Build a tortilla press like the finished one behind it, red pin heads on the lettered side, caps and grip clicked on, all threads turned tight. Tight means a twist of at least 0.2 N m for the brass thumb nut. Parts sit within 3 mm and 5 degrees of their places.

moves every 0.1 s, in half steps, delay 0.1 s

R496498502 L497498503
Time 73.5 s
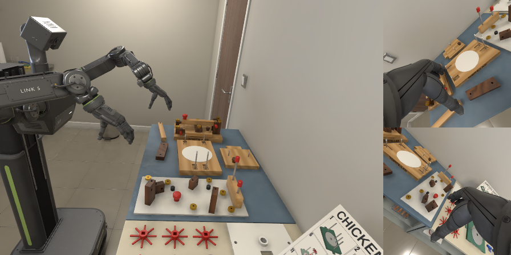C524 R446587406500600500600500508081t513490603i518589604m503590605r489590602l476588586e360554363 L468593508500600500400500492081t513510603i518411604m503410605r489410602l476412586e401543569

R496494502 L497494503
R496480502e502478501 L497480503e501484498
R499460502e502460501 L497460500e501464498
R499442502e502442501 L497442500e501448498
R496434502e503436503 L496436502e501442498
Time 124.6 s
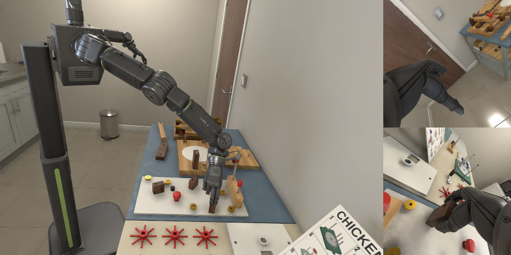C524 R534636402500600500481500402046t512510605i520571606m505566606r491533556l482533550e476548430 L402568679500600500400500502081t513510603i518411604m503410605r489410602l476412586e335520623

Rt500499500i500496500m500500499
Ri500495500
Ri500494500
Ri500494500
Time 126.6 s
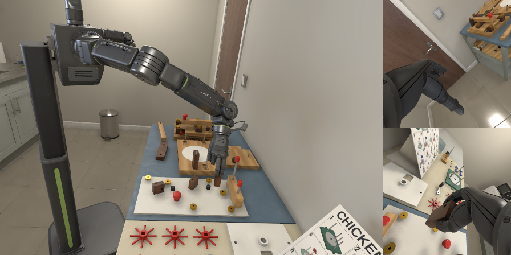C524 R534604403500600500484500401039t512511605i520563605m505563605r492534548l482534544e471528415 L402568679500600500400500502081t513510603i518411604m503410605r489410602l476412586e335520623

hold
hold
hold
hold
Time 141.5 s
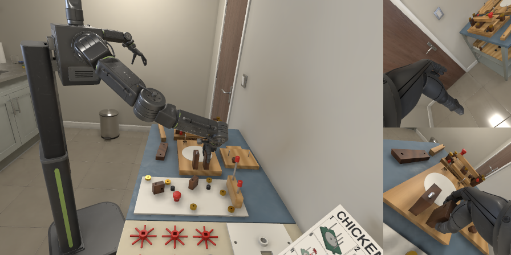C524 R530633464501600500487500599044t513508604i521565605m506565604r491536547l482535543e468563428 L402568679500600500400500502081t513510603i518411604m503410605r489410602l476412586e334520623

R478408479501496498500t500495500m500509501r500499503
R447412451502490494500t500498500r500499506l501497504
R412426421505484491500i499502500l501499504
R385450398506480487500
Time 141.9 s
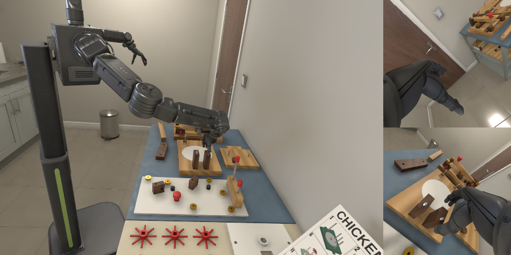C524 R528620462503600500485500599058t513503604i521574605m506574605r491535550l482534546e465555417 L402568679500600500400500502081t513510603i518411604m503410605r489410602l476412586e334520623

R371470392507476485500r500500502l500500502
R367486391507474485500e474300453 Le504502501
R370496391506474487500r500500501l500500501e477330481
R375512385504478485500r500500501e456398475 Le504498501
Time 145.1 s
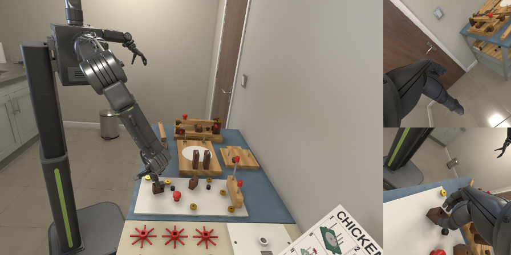C524 R478638419523597512455500589024t513519604i520557606m506554606r491534556l482533550e445532393 L402568679500600500400500502081t513510603i518411604m503410605r489410602l476412586e335520623

Rt500504500i500494500m500494500
Rt500504500i500494500m500494500
Rt499504500i500494500m500494500
Rt499504500i500494499m500494499
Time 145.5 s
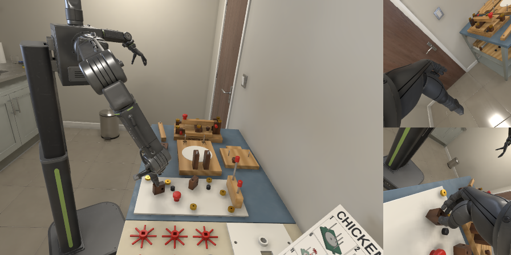C524 R478638419523597511455501589012t513524604i520550606m506547606r491534556l482533550e444531393 L402568679500600500400500502081t513510603i518411604m503410605r489410602l476412586e335520623

Rt500505500i500494499
Rt500501500m500499500
Rt500499500i500500501m500502501
Rt500493500i501509501m500510501
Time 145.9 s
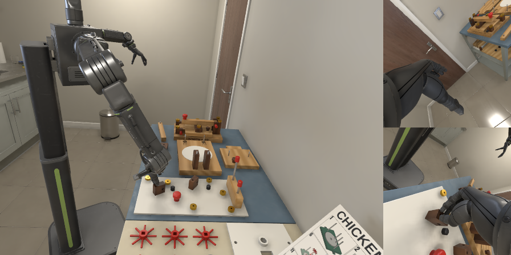C524 R478638419523597511455501589003t512527605i520544605m506543605r491534556l482533550e444531393 L402568679500600500400500502081t513510603i518411604m503410605r489410602l476412586e335520623

Rt500488500i502518501m500520500
Rt500487500i501520500m500521499
Ri500518499
Ri499509499
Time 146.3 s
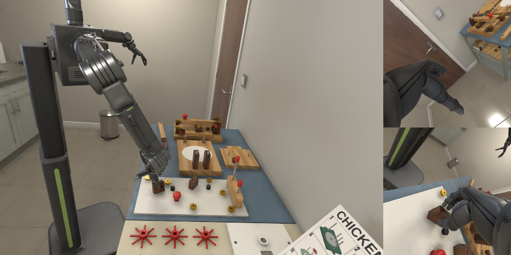C524 R478638419523597511455501589034t512515605i521561606m506563605r491534556l482533550e444531393 L402568679500600500400500502081t513510603i518411604m503410605r489410602l476412586e335520623

Ri499503500
hold
R497492500
R497478500
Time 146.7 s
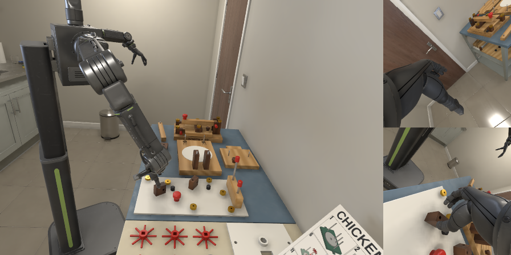C524 R478638419523597511455501589042t512512605i520567606m506567605r491534556l482533550e444531393 L402568679500600500400500502081t513510603i518411604m503410605r489410602l476412586e335520623

R497464500
R497454497
R498454499
R498464499
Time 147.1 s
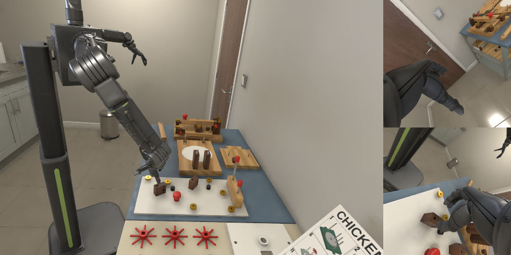C524 R478633419523597511455501589042t512512605i520567606m506567605r491534556l482533550e440530390 L402568679500600500400500502081t513510603i518411604m503410605r489410602l476412586e335520623

R500476497
hold
hold
R498498499
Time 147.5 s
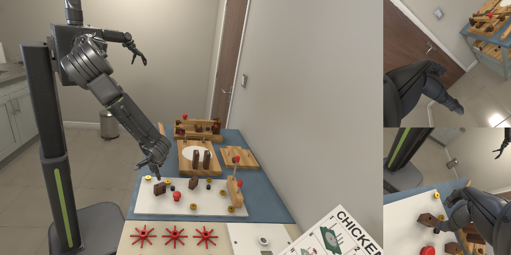C524 R478629419523597511455501589042t512512605i520567606m506567605r491534556l482533550e436528389 L402568679500600500400500502081t513510603i518411604m503410605r489410602l476412586e335520623

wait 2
R497476500
R497452500
R498418499
R498398499
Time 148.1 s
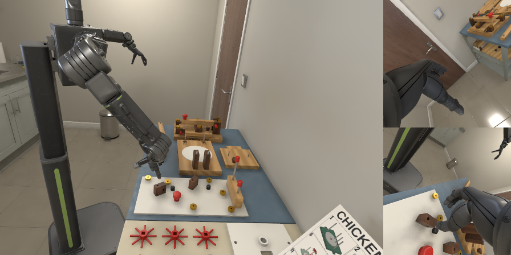C524 R478626419523597511455500589042t512512605i520567606m506567605r491534556l482533550e434526388 L402568679500600500400500502081t513510603i518411604m503410605r489410602l476412586e335520623

R498394499
R498404499
R498426499
R498448499
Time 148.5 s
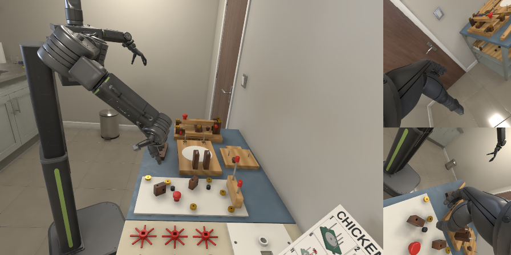C524 R478609419524597511455501589042t512512605i520567606m506567605r491534556l482533550e425520386 L402568679500600500400500502081t513510603i518411604m503410605r489410602l476412586e335520623

R498472499
hold
hold
hold
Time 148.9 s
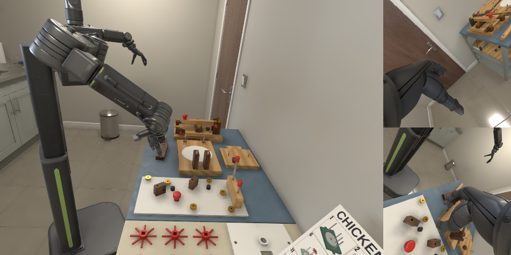C524 R478603419523597511455501589042t512512605i520567606m506567605r491534556l482533550e422517385 L402568679500600500400500502081t513510603i518411604m503410605r489410602l476412586e335520623

hold
R500498500500498500500
R507494504497496500500
R516488508493494502500
R529482516487492503500e534486509
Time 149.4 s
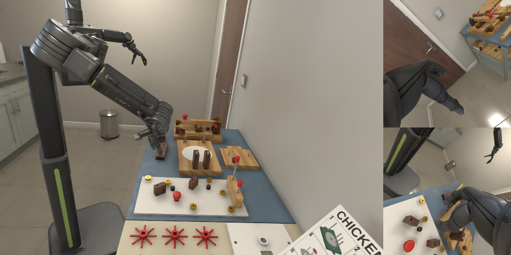C524 R479602419523597511454501589042t512512605i520567606m506567605r491534556l482533550e422517385 L402568679500600500400500502081t513510603i518411604m503410605r489410602l476412586e335520623

R540478527485490503500e550484515
R548476542480488502500e562484519
R554476560480488502500e571490524
R557478575479488504500e577494529
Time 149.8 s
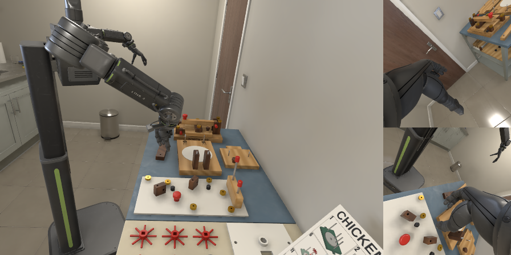C524 R485599424521598503449508585042t512512605i520567606m506567605r491534556l482533550e429515387 L402568679500600500400500502081t513510603i518411604m503410605r489410602l476412586e335520623

R556482592480488502500e585506536
R552486610483490502500e586520540
R545492625487494500500e584532543
R536498633492498501500e578550543
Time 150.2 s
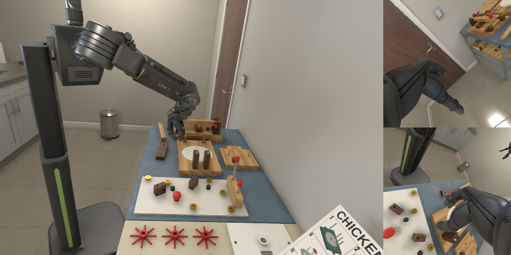C524 R495596439519598493443517580042t512512605i520567606m506567605r491534556l482533550e443516393 L402568679500600500400500502081t513510603i518411604m503410605r489410602l476412586e335520623

R526502635497506500500e568566540
R518504633503514500500e556576538
R511502623507522501500
R509502606512532502500e524592527 Le502500501
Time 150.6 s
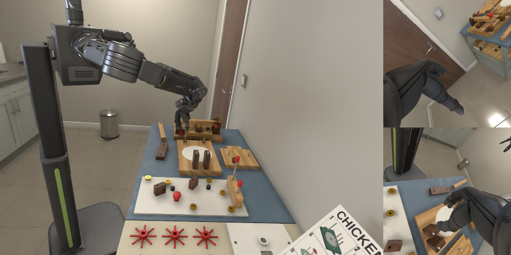C524 R500597461517598490446518582042t512512605i520567606m506567605r491534556l482533550e455525399 L402568679500600500400500502081t513510603i518411604m503410605r489410602l476412586e335520623

R508500584515540504500e506602521
R510502557516552508500e485610509
R513500529518562510500e467604499
R518498500515564510500e458588494
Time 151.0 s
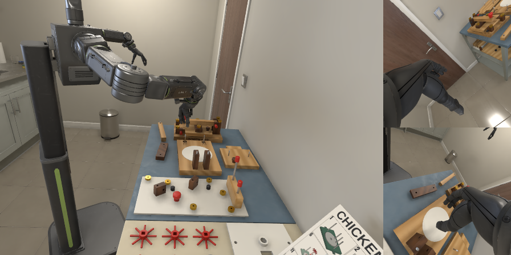C524 R502597475512599493465511593042t512512605i520567606m506567605r491534556l482533550e458540403 L402568679500600500400500502081t513510603i518411604m503410605r489410602l476412586e334520623

R519498480514562509500e451578491
R520500462511562509500e446568490
R518502450508558509500e448554488
R516502446506552508500e450540488
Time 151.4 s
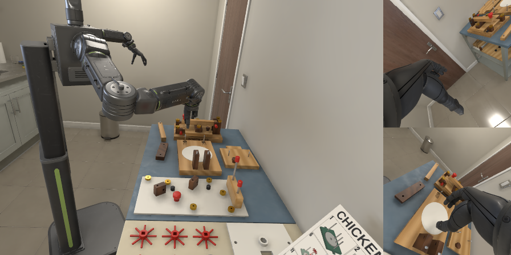C524 R505597473505600498500502600042t512512605i520567606m506567605r491534556l482533550e451553402 L402568679500600500400500502081t513510603i518411604m503410605r489410602l476412586e335520623

R512502448505544507500e458530489
R508500455502536504500e466520491
R505500465500524503500
R502500478499514502500
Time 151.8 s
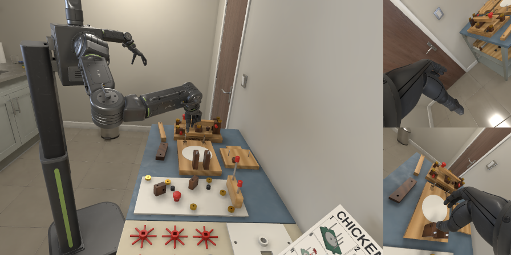C524 R507598465501600500524500597042t512512605i520567606m506567605r491534556l482533550e443560400 L402568679500600500400500502081t513510603i518411604m503410605r489410602l476412586e335520623

hold
hold
R498498499500500500500
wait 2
R490512484501492498500
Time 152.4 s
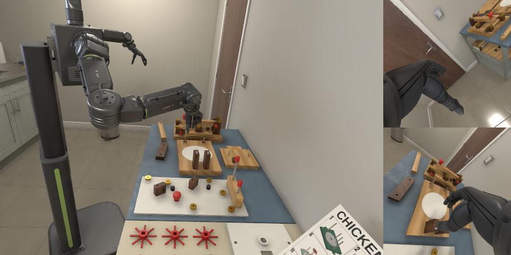C524 R507598463500600500528500596042t512512605i520567606m506567605r491534556l482533550e441560400 L402568679500600500400500502081t513510603i518411604m503410605r489410602l476412586e335520623

R479526465502482494500e473502488
R464550437503466490500e454504480
R449568414503452487500e440498472
R437584394503442484500e436492471
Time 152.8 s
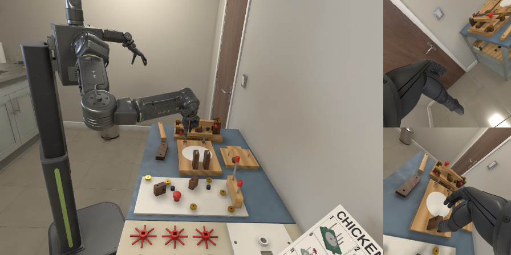C524 R503603457503600501517498599042t512512605i520567606m506567605r491534556l482533550e437561398 L402568679500600500400500502081t513510603i518411604m503410605r489410602l476412586e335520623

R431592382502436481500e440486472
R429598378504432480500e452478474
R429598378504432480500e462480480
R434592384502436481500e480476484
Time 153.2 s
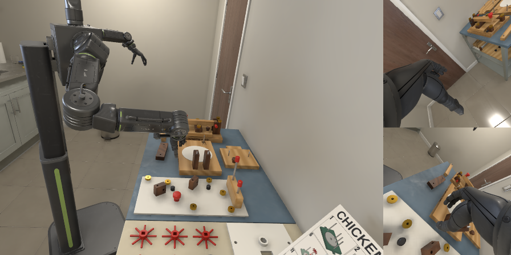C524 R493618439513599506481496598042t512512605i520567606m506567605r491534556l482533550e426560394 L402568679500600500400500502081t513510603i518411604m503410605r489410602l476412586e335520623

R440582394503442484500e493474486
R450570410501450486500e505476491
R459556427502460488500e507486495
R471540448499472492500
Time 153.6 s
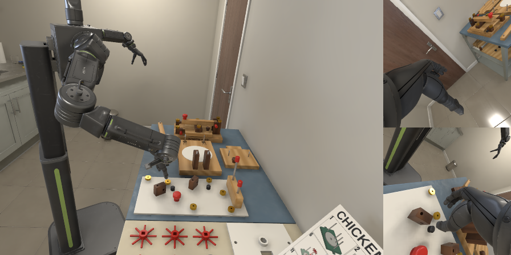C524 R483631422519597513450498587042t512512605i520567606m506567605r491534556l482533550e424556391 L402568679500600500400500502081t513510603i518411604m503410605r489410602l476412586e335520623

R479526465499482494500
R487514481500490497500
R494506492
hold
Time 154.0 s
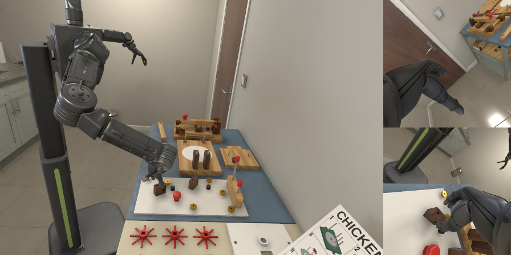C524 R480636417521596516441499581042t512512605i520567606m506567605r491534556l482533550e424556391 L402568679500600500400500502081t513510603i518411604m503410605r489410602l476412586e335520623

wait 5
R500500500
hold
hold
hold
R497514497t500504500i500497500m500498500
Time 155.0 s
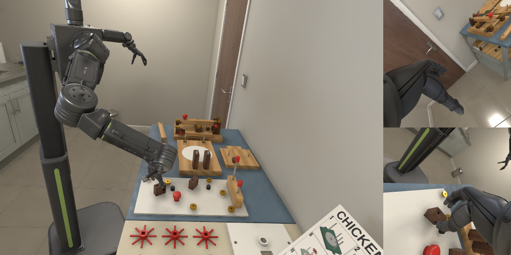C524 R480636417521597516441500581042t512512605i520567606m506567605r491534556l482533550e424556391 L402568679500600500400500502081t513510603i518411604m503410605r489410602l476412586e335520623

R497528497t500506500i500495500m500495500e513504506
R497540497498502499500i500495500e521504506
R498542499t500505500i500494500m500496500e521508509
R498538499t500504500i500494500m500496500e515514510
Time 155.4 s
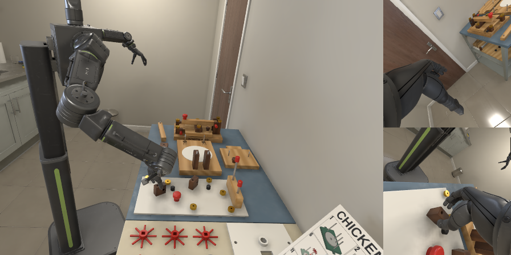C524 R480640417521597516441500581033t512517605i520563606m506563605r491534556l482533550e426557392 L402568679500600500400500502081t513510603i518411604m503410605r489410602l476412586e335520623

R498530499t500504500i500494500m500496501
R498518499t500504500i500494500m500496501
Rt500505500i500494500m500495500
Rt500505500i500494500m500494500
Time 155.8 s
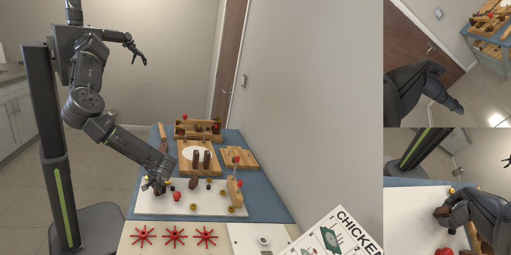C524 R480645417521597515442500581023t512521605i520555606m506558606r491534556l482533550e428559394 L402568679500600500400500502081t513510603i518411604m503410605r489410602l476412586e335520623

Rt501500500i500499500m500494500
Rt501504499i499496499m500498499
Rt501511497i499494498m499497498r500500499
Rt501517495i499492497m499496497r500500497l501500498
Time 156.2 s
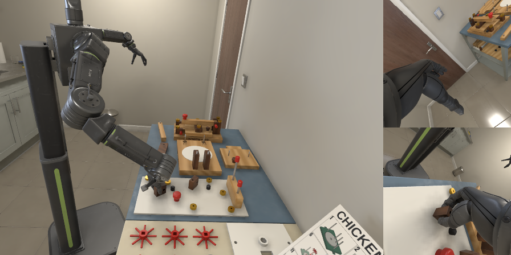C524 R480645417521597515442500581020t512521605i520553606m506554606r491534556l482533550e428559394 L402568679500600500400500502081t513510603i518411604m503410605r489410602l476412586e335520623

Rt502518495i499491497m499494497
Rt502517495
Rr500500498l501500498
Rr500500498
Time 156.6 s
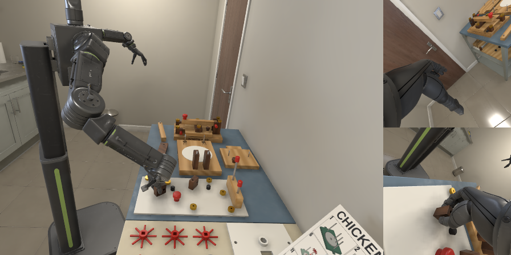C524 R480645417521597515442500581017t512523604i521552606m505554605r491533553l482533548e428559394 L402568679500600500400500502081t513510603i518411604m503410605r489410602l476412586e335520623

hold
Rr500500498l500500498
hold
R499486502
R502464507500504500500r500501498l500501498
R511436524500514500500
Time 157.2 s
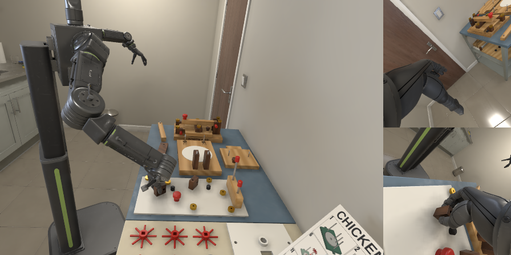C524 R480645417521597515442500581017t512523604i521552606m505554605r492533550l482533545e428559393 L402568679500600500400500502081t513510603i518411604m503410605r489410602l476412586e335520623

R522412552500528500500
R532396578502540501500e466476482
R536388594502550501500r500501499l500501499e454514496
R541392601502556501500e461528504
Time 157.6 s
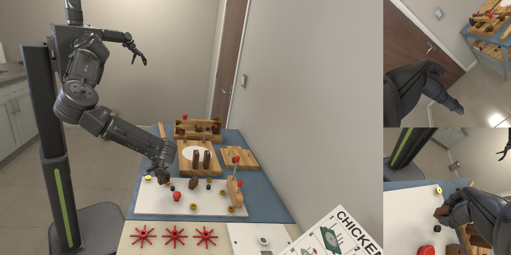C524 R483633423523597511452501588017t512523604i521552606m505554605r492534548l482534543e424553390 L402568679500600500400500502081t513510603i518411604m503410605r489410602l476412586e335520623

R546406608501560498500e487512503
R550430613501562498500
R553458618501564498500
R555480622501566498500i498490497r500501499
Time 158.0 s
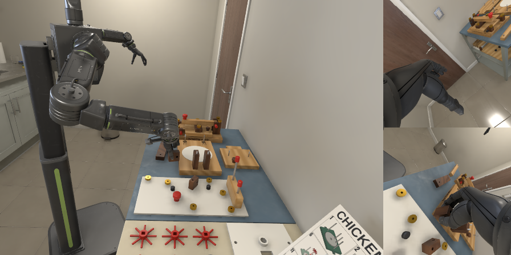C524 R491617440525597503483501599017t512523604i521552606m505554605r492535547l482535542e421555390 L402568679500600500400500502081t513510603i518411604m503410605r489410602l476412586e335520623

R554494624501568498500
R552498626504566498500
R551498624504566498500e589528549
R553496621503566497500e570580573
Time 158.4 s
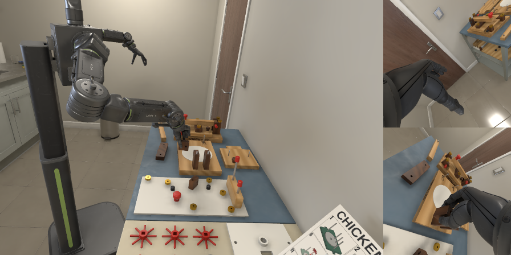C524 R500615460524597493521502598017t512523604i520552606m505554605r492536547l482535542e434552393 L402568679500600500400500502081t513510603i518411604m503410605r489410602l476412586e335520623

R556496621503568497500
R558496625501568496500
R558496628501568496500
R559498631500566497500
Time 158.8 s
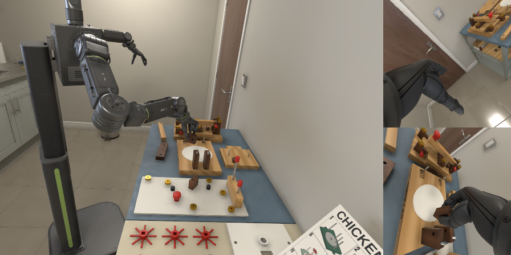C524 R510615479520597485556501583017t512523604i520552606m505554605r492536547l482535542e444568406 L402568679500600500400500502081t513510603i518411604m503410605r489410602l476412586e335520623

R557500629501566498500
R554504624500564500500
R548508615498560499500
R541512611498554499500e564488637
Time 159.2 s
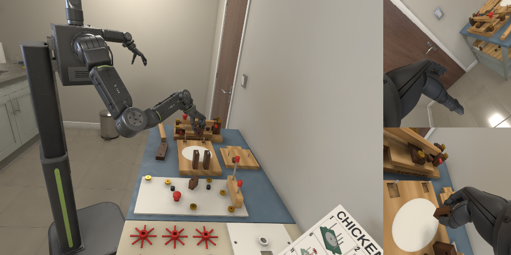C524 R519615500513597479583501556017t512523604i520552606m505554605r492536547l482535542e452584434 L402568679500600500400500502081t513510603i518411604m503410605r489410602l476412586e335520623

R538518606498550499500e603426602
R542524597498552499500e619390592
R544534572497548497500e588408598
R541542551498540499500e541448601
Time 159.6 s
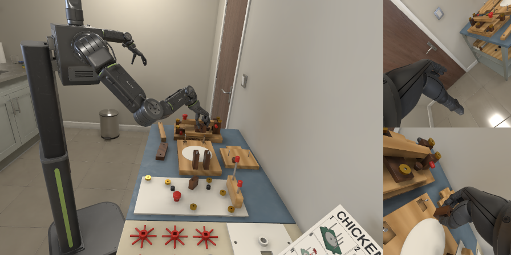C524 R526618519506597476595502530017t512523604i520552606m505554605r492536547l482535542e466578454 L402568680500600500400500502081t513510603i518411604m503410605r489410602l476412586e334520623

R526542534500526497500e509482580
R512536517
R503524505
R500514497
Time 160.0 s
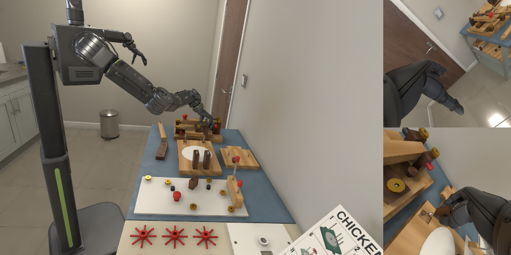C524 R531625526502597474599501511017t512523604i520552606m505554605r492536547l482535542e471572467 L402568680500600500400500502081t513510603i518411604m503410605r489410602l476412586e334520623

R501506496500500500500
hold
hold
hold
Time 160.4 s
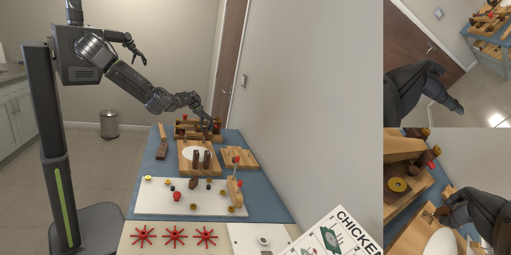C524 R531627526502597474599501511017t512523604i520552606m505554605r492536547l482535542e470572468 L402568679500600500400500502081t513510603i518411604m503410605r489410602l476412586e334520623

hold
R498498496
R498498496
hold
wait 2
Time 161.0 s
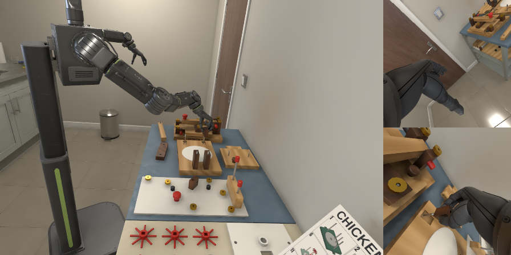C524 R531627526502597474599501511017t512523604i520552606m505554605r492536547l482535542e470572468 L402568679500600500400500502081t513510603i518411604m503410605r489410602l476412586e334520623

hold
R500500497503504500500
R500500497503508500500
R500502497506512499500
R500502497506514499500
R498504496
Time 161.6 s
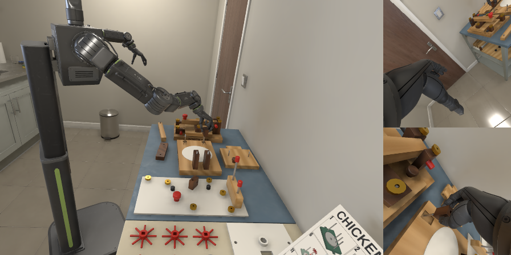C524 R531627526501597476600500507017t512523604i520552606m505554605r492536547l482535542e470572469 L402568679500600500400500502081t513510603i518411604m503410605r489410602l476412586e334520623

R498504496503506500500
R498504496
R500504497
R500504497
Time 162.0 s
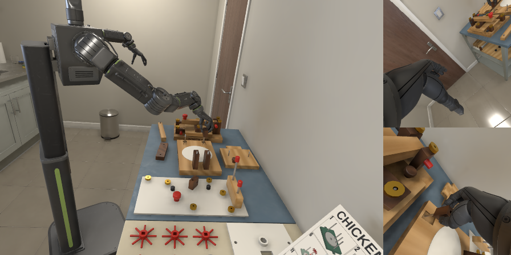C524 R531628526501597477600500503017t512523604i520552606m505554605r492536547l482535542e470573470 L402568679500600500400500502081t513510603i518411604m503410605r489410602l476412586e334520623

R500504497
R500504497
R500504497
R498506496
